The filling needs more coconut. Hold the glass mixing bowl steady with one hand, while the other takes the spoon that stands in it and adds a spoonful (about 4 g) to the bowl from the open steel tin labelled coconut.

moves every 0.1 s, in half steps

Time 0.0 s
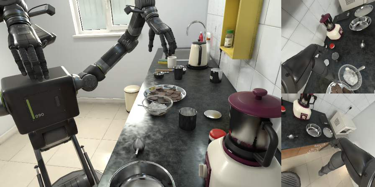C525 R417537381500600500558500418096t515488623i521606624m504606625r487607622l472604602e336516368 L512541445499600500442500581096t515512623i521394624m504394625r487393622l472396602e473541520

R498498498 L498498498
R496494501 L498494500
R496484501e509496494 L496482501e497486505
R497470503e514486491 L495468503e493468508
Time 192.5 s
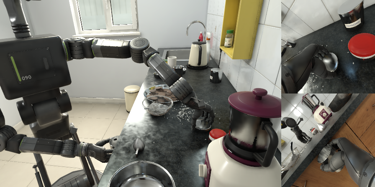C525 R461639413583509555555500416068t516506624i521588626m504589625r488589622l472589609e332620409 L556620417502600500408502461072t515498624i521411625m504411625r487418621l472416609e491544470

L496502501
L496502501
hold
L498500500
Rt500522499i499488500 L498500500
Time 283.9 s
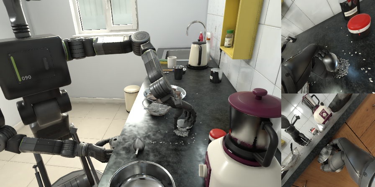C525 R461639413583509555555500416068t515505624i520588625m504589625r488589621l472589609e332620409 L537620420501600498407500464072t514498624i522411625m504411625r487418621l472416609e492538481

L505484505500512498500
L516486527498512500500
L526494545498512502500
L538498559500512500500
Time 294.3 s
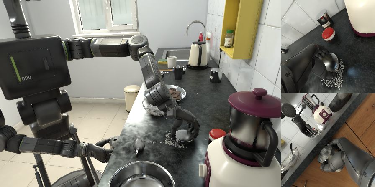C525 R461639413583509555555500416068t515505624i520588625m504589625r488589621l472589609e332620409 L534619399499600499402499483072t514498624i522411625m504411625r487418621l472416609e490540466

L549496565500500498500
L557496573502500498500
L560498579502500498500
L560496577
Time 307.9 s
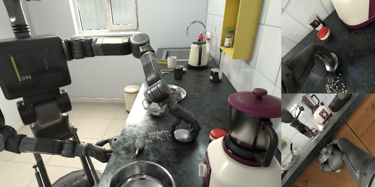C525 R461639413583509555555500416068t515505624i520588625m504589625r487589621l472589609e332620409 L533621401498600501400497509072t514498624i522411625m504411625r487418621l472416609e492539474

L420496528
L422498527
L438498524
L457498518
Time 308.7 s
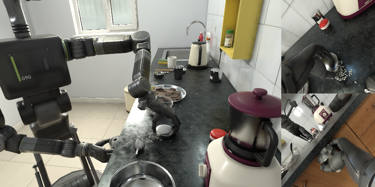C525 R461639413583509555555500416068t515505624i520588625m504589625r487589621l472589609e332620409 L515619410498600501400498509072t514498624i522411625m504411625r487418621l472416609e492538484

L535496539496500501500
L540498544
L540498542498500498500
L532498534498500498500
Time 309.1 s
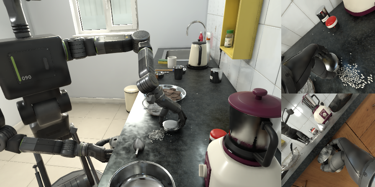C525 R461639414583509555555500416068t515505624i520588625m504589625r487589621l472589609e332620409 L523619418497600498400498509072t514498624i522411625m504411625r487418621l472416609e492538494

L516498519
hold
hold
hold
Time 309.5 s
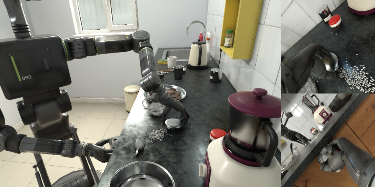C525 R461639414583509555555500416068t515505624i520588625m504589625r487589621l472589609e332620409 L526619421498600498400498509072t514498624i522411625m504411625r487418621l472416609e492538496

hold
hold
L498496500
L496500499
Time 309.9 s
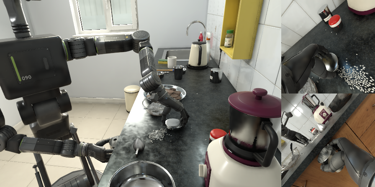C525 R461639414583509555555500416068t515505624i520588625m504589625r487589621l472589609e332620409 L526619421498600498400498509072t514498624i522411625m504411625r487418621l472416609e492538496

L493504497
L485508495e502494491
L473504490500502500500e501492487
L457498481e501498485
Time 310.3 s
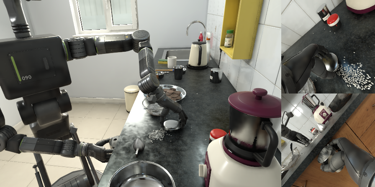C525 R461639414583509555555500416068t515505624i520588625m504589625r487589621l472589609e332620409 L523620420498600498400498509072t514498624i522411625m504411625r487418621l472416609e492538494

L438496471500504500500
L422496464500506500500
L418498463
L427500467500502500500
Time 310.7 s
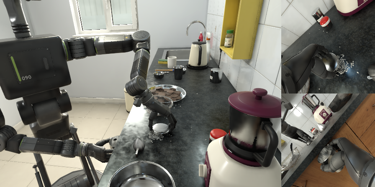C525 R461639414583509555555500416068t515505624i520588625m504589625r487589621l472589609e332620409 L509620413498600498401498512072t514498624i522411625m504411625r487418621l472416609e492538488

L443498476500502500500
L466494483
L487490487
L506488480
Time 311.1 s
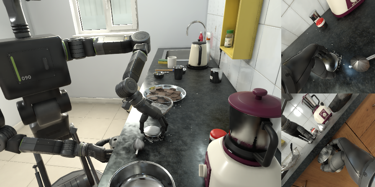C525 R461639414583509555555500416068t515505624i520588625m504589625r487589621l472589609e332620409 L501620409498600498401498513072t514498624i522411625m504411625r487418621l472416609e492538483

L521490465502500498500
L532494448
L540498432501500496500e493498438
L544498429501500496500
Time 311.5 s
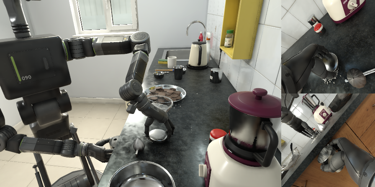C525 R461639414583509555555500416068t515505624i520588625m504589625r487589621l472589609e332620409 L508619399499600499401499513072t514498624i522411625m504411625r487418621l472416609e492538474

L539496436501500496500
L529496455
L514496479
L503496495500500498500
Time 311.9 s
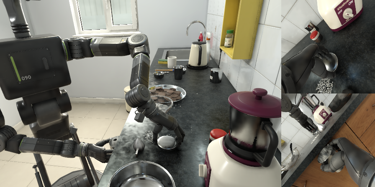C525 R461639413583509555555500416068t515505624i520588625m504589625r487589621l472589609e332620409 L514619389501600500401501513072t514498624i522411625m504411625r487418621l472416609e490539465

hold
hold
hold
hold
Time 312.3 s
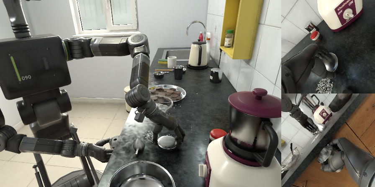C525 R461639414583509555555500416068t515505624i520588625m504589625r487589621l472589609e332620409 L514619389501600499401501513072t514498624i522411625m504411625r487418621l472416609e490539465

hold
hold
hold
hold
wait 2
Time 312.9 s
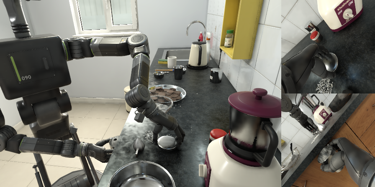C525 R461639413583509555555500416068t515505624i520588625m504589625r487589621l472589609e332620409 L514619389501600499401501513072t514498624i522411625m504411625r487418621l472416609e490539465

L512496518
L528498535500500502500
L542498550
L547496555501500504500
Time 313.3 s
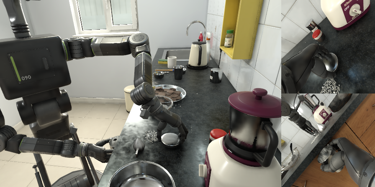C525 R461639413583509555555500416068t515505624i520588625m504589625r487589621l472589609e332620409 L520619395500600500401500513072t514498624i522411625m504411625r487418621l472416609e491539471

L545496554501500504500
L536498543
L516504525500500502500
L496508509
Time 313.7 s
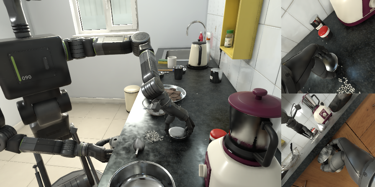C525 R461639414583509555555500416068t515505624i520588625m504589625r487589621l472589609e332620409 L527619404498600500401498513072t514498624i522411625m504411625r487418621l472416609e492539479

L478506501500502500500
L466500501
L450498505500504500500
L434496506500508500500
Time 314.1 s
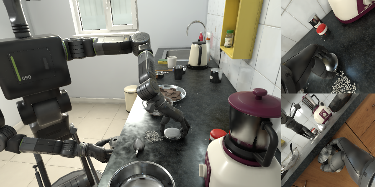C525 R461639413583509555555500416068t515505624i520588625m504589625r487589621l472589609e332620409 L521620404498600500401498515072t514498624i522411625m504411625r487418621l472416609e492539481

L426498506500510500500e501494514
L424498507500512500500e500494510
L426498506500510500500e502492508
L424498508500510500500
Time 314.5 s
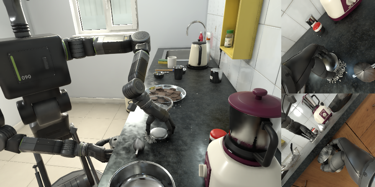C525 R461638413583509555555500416068t515505624i520588625m504589625r487589621l472589609e332619408 L506620406498600500402498522072t514498624i522411625m504411625r487418621l472416609e492538482

L424498508
L426498510500504502500
L426500510
L430498509
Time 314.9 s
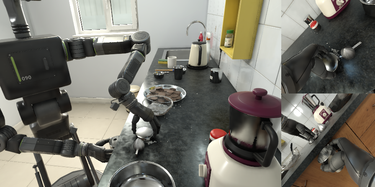C525 R461639414583509555555500416068t515505624i520588625m504589625r487589621l472589609e332620409 L490620408498600500403498526072t514498624i522411625m504411625r487418621l472416609e492538481

L442498509
L460498505
L482494502
L503488497500500500500
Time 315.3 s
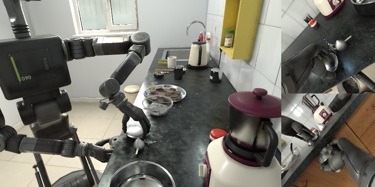C525 R461639414583509555555500416068t515505624i520588625m504589625r487589621l472589609e332620409 L482620409498600500403498526072t514498624i522411625m504411625r487418621l472416609e492539479

L527488492500500498500
L546494486
L562498482500500498500
L569496479499500496500
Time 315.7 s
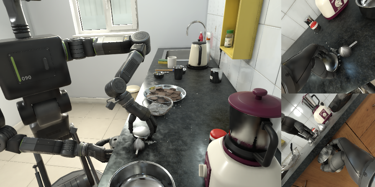C525 R461639414583509555555500416068t515505624i520588625m504589625r487589621l472589609e332620409 L491619407498600500403499526072t514498624i522411625m504411625r487418621l472416609e492538481

Rt500522499i501488500m501494499 L573496478
L573496476499500496500
L563498480
L551498483499500496500e499494486
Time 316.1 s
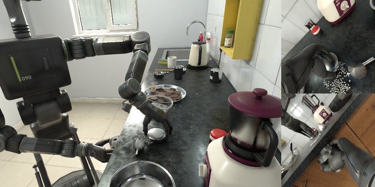C525 R461639414583509555555500416068t515505624i521588625m504589625r488589621l472589609e332620409 L506619402500600500403500526072t514498624i522411625m504411625r487418621l472416609e492538480

L530496489e499494494
hold
hold
hold
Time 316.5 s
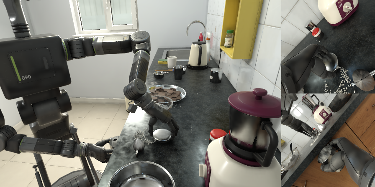C525 R461639413583509555555500416068t515505624i521588625m504589625r488589621l472589609e332619408 L510619400501600499403501526072t514498624i522411625m504411625r487418621l472416609e492537479

hold
hold
hold
hold
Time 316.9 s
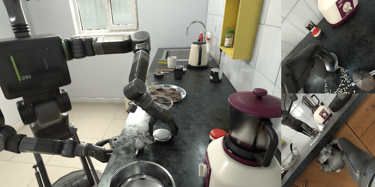C525 R461639413583509555555500416068t515505624i521588625m504589625r488589621l472589609e332619408 L510619401501600499403502526072t514498624i522411625m504411625r487418621l472416609e492537479

hold
Rt502523498i499489500m500494499
hold
hold
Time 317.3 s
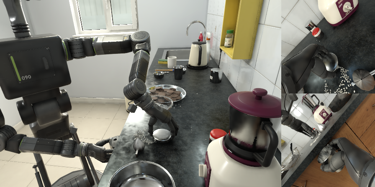C525 R461639414583509555555500416068t515505624i521588625m504589625r488589621l472589609e332619408 L510619401501600499403502526072t514498624i522411625m504411625r487418621l472416609e492537479

hold
L472498512502504500500
L442500525502510502500
L420498536500512502500
